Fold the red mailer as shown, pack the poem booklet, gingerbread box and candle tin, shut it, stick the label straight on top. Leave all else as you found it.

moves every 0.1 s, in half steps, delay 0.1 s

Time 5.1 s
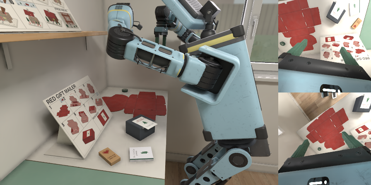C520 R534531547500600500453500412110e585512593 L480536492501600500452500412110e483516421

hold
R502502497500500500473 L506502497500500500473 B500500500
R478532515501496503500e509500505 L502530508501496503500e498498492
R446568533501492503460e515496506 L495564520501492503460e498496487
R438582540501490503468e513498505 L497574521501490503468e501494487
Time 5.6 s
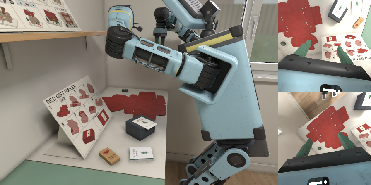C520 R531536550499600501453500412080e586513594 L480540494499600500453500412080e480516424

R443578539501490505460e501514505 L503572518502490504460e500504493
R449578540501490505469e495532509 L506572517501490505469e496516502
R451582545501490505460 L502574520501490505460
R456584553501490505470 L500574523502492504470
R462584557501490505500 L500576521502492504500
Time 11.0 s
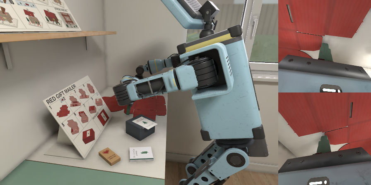C520 R493635610483598503484500401000e575559592 L482636515483598502484499401000e485571438

R530500480500516500500 L468502491500514500500
R519502488 L473502494
L485502498
R503500499
L497502498500500500500
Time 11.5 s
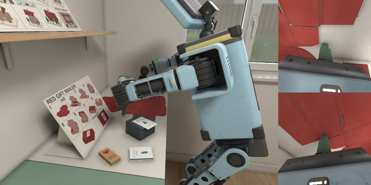C520 R500635606483598505472500404000e583557597 L476636514483598504473500404000e484571435

L498502499
hold
hold
hold
R483486513500490500500 L510486499500490500500
R467478529500480500500 L523474497500480500500
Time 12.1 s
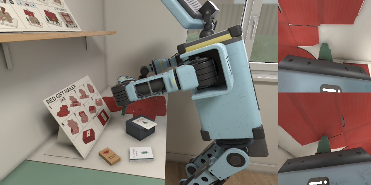C520 R500635606483598505472500404000e583557597 L475636514483598505473500404000e484571434

R457492538501476498500 L533486496502478501500
R459518534501478498500 L535512495500478500500
R474526522500486500500 L524524495500486500500
R490520510 L508520498
R500512504 L503512499
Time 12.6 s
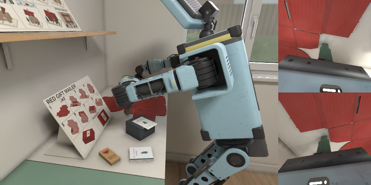C520 R491635614483599501490500401000e571560589 L482636512482598502490500401000e484573435

hold
hold
R499506490 L505506512
R500504479501502498500 L503502523498502499500
R511504474498510499500 L493502519501510498500
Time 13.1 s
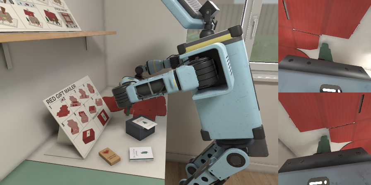C520 R491635614483598502490500401000e571561588 L482636512482598502490500400000e485573435

R526504476498518499500e535486527 L480502507501520498500
R538504478498524499500e542484531 L471502495500524500500
R538504474497522501500 L471502495501522503500
R530504476497514501500 L472502496501514503500
R518504481 L476502498500506500500
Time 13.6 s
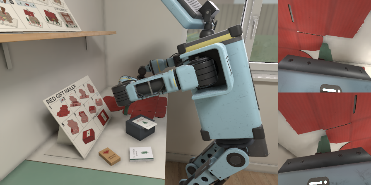C520 R497635609483598505475501403000e579558595 L479636514483598504475500403000e484571435

R510504487
R503504490
L497502501
L497502501
hold
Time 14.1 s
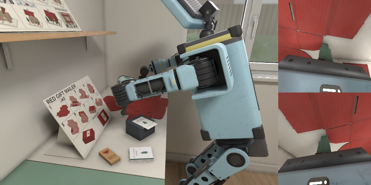C520 R500635607483598505472500404000e582557596 L476636513483598504473499404000e484571435

hold
R500504493498498499500 L504502505
R499502490 L510500510502498501500
R499496490490498501500 L510494510508498498500
R499486490482498503500 L511484513517500494500
R495474485472500509500 L508472514530502492500
R493468480463500511500 L509468517538502490500
